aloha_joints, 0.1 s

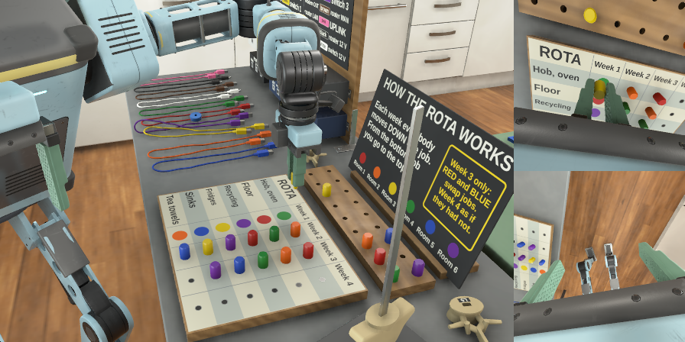R joints 151 27 -94 94 -64 97 -113, 492 -108 1044, 0 0 -100, 0 -100 0, 110. L joints -30 103 58 116 93 -83 98, 434 410 840, -1 1 -100, 87 -49 -1, 16. Torso joints 322. Base. Camera 917 -196 1307, -60 62 -51, 72 69 -1
[-0.529, 1.801, 1.015, 2.027, 1.620, -1.448, 1.715, 0.15, 2.643, 0.477, -1.649, 1.641, -1.115, 1.692, -1.966, 1.00, 0.322, 0.000, 0.000, 0.000]

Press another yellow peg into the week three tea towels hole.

[-0.528, 1.938, 1.002, 2.098, 1.654, -1.385, 1.899, 0.00, 2.647, 0.477, -1.647, 1.640, -1.113, 1.695, -1.967, 1.00, 0.320, 0.000, 0.000, 0.000]
